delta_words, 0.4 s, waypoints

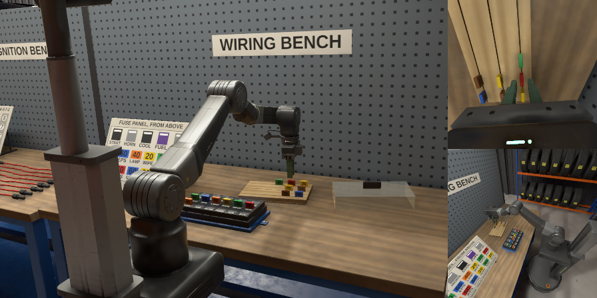R 220 590 1690, 0 100 0, 29 0 96, 23. Base. Camera 659, -2 27 96, 100 6 0

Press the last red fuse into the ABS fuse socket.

R right 1 down 10 near 1 cw 1 B500500500
